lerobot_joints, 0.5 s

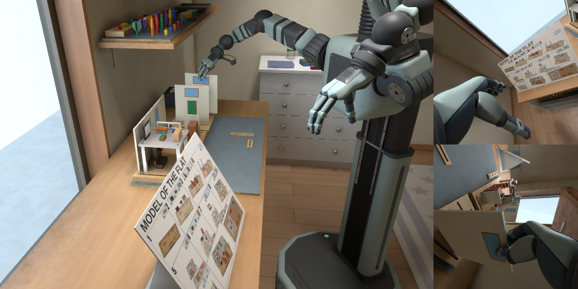R joints 135 61 -60 53 -83 -18 -78, 397 -646 977, 49 -28 -82, 61 79 10, 2, tips 12 31 104, 20 45 106, 5 46 105, -8 36 47. L joints 156 -15 -66 114 -64 -20 -7, 433 356 1160, 0 0 -100, -100 0 0, 81, tips 13 10 103, 18 -89 104, 3 -89 105, -11 -90 102. Torso joints 726. Base. Camera 882 906 1458, -30 -84 -46, -94 34 -1
{"right_j1.pos": 135.4, "right_j2.pos": 61.0, "right_j3.pos": -60.5, "right_j4.pos": 52.7, "right_j5.pos": -82.5, "right_j6.pos": -17.7, "right_j7.pos": -78.5, "right_grip.pos": 2, "right_thumb_x.pos": 12.4, "right_thumb_y.pos": 31.5, "right_thumb_z.pos": 104.2, "right_index_x.pos": 20.0, "right_index_y.pos": 45.2, "right_index_z.pos": 105.8, "right_middle_x.pos": 4.8, "right_middle_y.pos": 46.0, "right_middle_z.pos": 104.9, "right_ring_x.pos": -8.2, "right_ring_y.pos": 36.0, "right_ring_z.pos": 47.2, "left_j1.pos": 156.4, "left_j2.pos": -14.9, "left_j3.pos": -66.0, "left_j4.pos": 113.6, "left_j5.pos": -64.2, "left_j6.pos": -19.7, "left_j7.pos": -7.2, "left_grip.pos": 100, "left_thumb_x.pos": 12.6, "left_thumb_y.pos": 10.3, "left_thumb_z.pos": 103.3, "left_index_x.pos": 17.7, "left_index_y.pos": -89.0, "left_index_z.pos": 104.3, "left_middle_x.pos": 3.3, "left_middle_y.pos": -89.5, "left_middle_z.pos": 105.3, "left_ring_x.pos": -10.5, "left_ring_y.pos": -90.1, "left_ring_z.pos": 102.1, "t1.pos": 725.7, "forward.pos": 0.0, "left.pos": 0.0, "turn_left.pos": 0.0}

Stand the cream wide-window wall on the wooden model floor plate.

{"right_j1.pos": 137.4, "right_j2.pos": 52.2, "right_j3.pos": -69.4, "right_j4.pos": 69.9, "right_j5.pos": -82.4, "right_j6.pos": -8.2, "right_j7.pos": -84.2, "right_grip.pos": 0, "right_thumb_x.pos": 14.0, "right_thumb_y.pos": 42.2, "right_thumb_z.pos": 100.8, "right_index_x.pos": 18.6, "right_index_y.pos": 39.1, "right_index_z.pos": 103.6, "right_middle_x.pos": 4.6, "right_middle_y.pos": 40.1, "right_middle_z.pos": 102.6, "right_ring_x.pos": -8.2, "right_ring_y.pos": 36.1, "right_ring_z.pos": 47.2, "left_j1.pos": 156.4, "left_j2.pos": -14.9, "left_j3.pos": -66.0, "left_j4.pos": 113.7, "left_j5.pos": -64.2, "left_j6.pos": -19.7, "left_j7.pos": -7.2, "left_grip.pos": 100, "left_thumb_x.pos": 12.6, "left_thumb_y.pos": 10.3, "left_thumb_z.pos": 103.3, "left_index_x.pos": 17.7, "left_index_y.pos": -89.0, "left_index_z.pos": 104.3, "left_middle_x.pos": 3.3, "left_middle_y.pos": -89.5, "left_middle_z.pos": 105.3, "left_ring_x.pos": -10.5, "left_ring_y.pos": -90.1, "left_ring_z.pos": 102.1, "t1.pos": 725.7, "forward.pos": 0.0, "left.pos": 0.0, "turn_left.pos": 0.0}
